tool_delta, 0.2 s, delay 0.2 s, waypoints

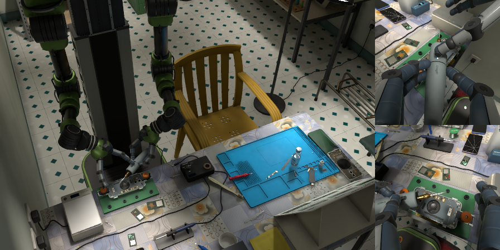R -259 1269 969, 57 66 -48, -65 0 -76, 126, tips 0 -76 145, 12 74 146, -12 74 147. L -190 1291 1051, -41 60 -69, -86 1 51, 25, tips 0 21 145, 12 -20 145, -12 -22 145. Base. Camera 1398, 1 72 70, 100 -1 0

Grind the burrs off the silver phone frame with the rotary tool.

R516496485499501501500t500501502i500501500m500501500 L499500499500500500485t500470486i500525489m500527489 B500500500
